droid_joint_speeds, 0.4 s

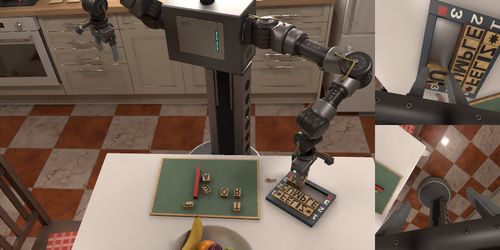R joints 156 42 -125 130 -72 44 -170, 370 -300 1192, 0 0 -100, -34 -94 0, 110. L joints 89 76 -115 105 -65 -6 14, 379 531 819, 0 0 -100, 97 -24 0, 35. Torso joints 735. Camera 1389 721 1999, -62 -42 -66, -48 87 -10

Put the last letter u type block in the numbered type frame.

[0.00, 0.00, 0.00, 0.00, 0.00, 0.00, 0.00, 0.00, -0.05, 0.01, -0.01, -0.15, 0.06, 0.06, -0.19, 0.74, 0.000]
